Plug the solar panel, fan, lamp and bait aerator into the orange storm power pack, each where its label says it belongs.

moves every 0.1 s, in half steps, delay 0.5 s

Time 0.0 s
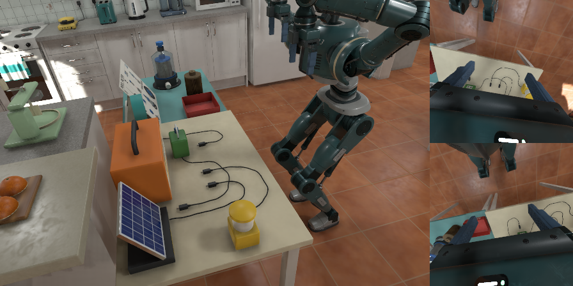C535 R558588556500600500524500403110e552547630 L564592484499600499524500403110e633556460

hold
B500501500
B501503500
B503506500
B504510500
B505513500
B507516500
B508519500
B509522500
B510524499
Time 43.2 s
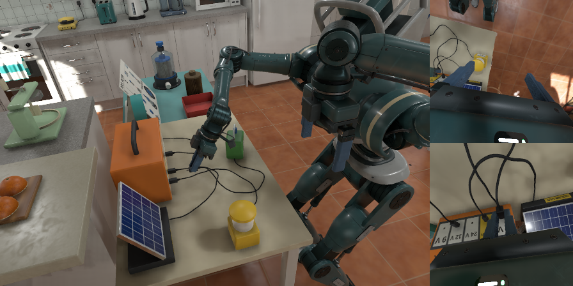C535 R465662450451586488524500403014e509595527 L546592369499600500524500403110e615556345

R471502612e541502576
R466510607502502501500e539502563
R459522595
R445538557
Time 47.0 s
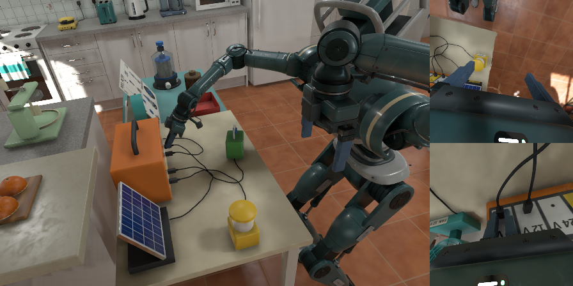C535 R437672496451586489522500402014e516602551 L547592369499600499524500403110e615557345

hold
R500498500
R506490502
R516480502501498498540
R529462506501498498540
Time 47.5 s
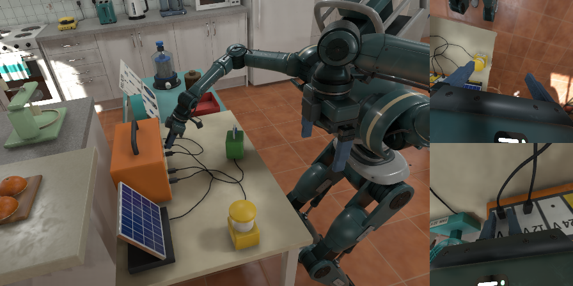C535 R437672496451586489522500402028e516602551 L547592369499600499524500403110e615557345

R541448509500500500539
R551434512
R560430515
R562436515
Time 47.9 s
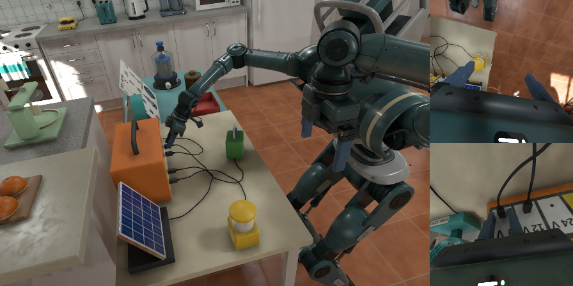C535 R438670496451586489522500402031e516601553 L546592369499600499524500403110e615557345

R558444514
R547456511
R531470507
R516486502
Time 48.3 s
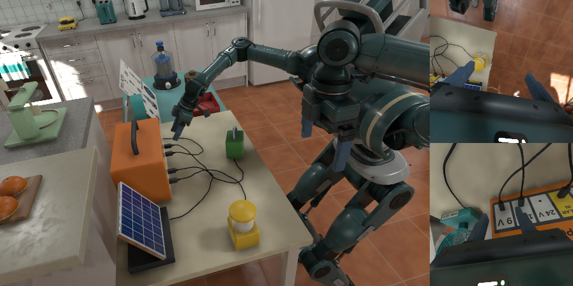C535 R448657498451586489522500402067e523596561 L547592369500600499524500403110e615557345

R506496502
R502500501
hold
hold
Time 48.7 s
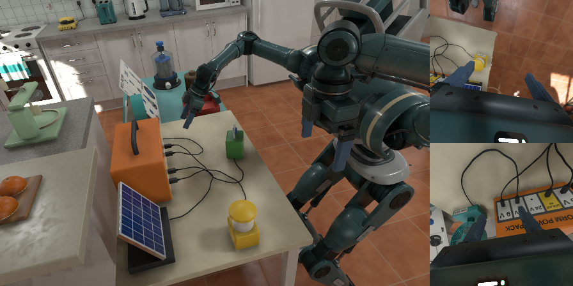C535 R458647501450586489522500402070e529593568 L547592369499600499524500403110e615557345

hold
hold
R499500498
hold
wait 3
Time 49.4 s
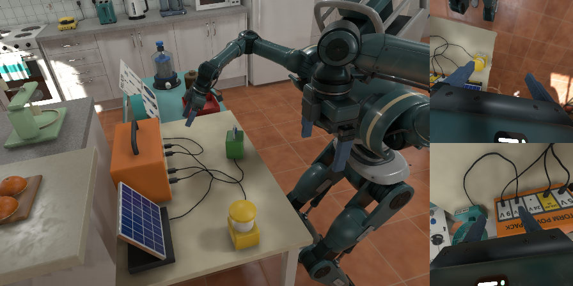C535 R459647501451586489522500402070e529593568 L547592369499600499524500403110e615557345

hold
hold
hold
hold
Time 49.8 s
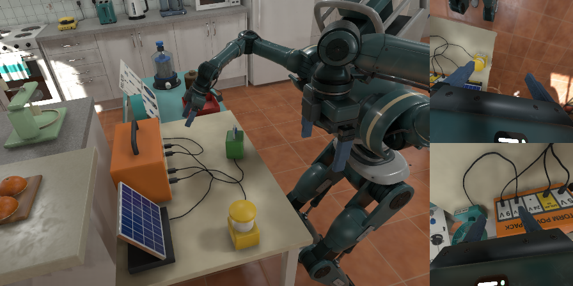C535 R459647500451586489522500402070e529593568 L547592369499600499524500403110e615557345

hold
hold
hold
hold
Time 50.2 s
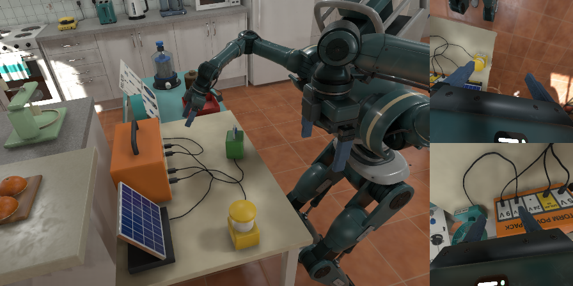C535 R459647500451586489522500402070e529593568 L547592369499600499524500403110e615557345

hold
hold
hold
hold
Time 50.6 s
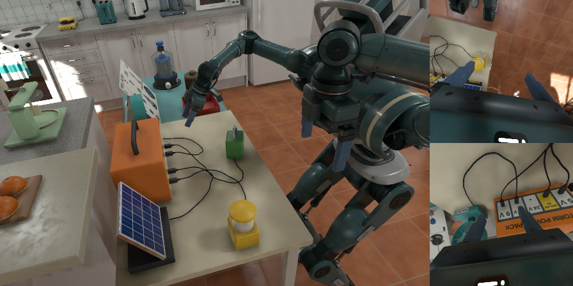C535 R459647500451586489522500402070e529593568 L547592369499600499524500403110e615557345

done
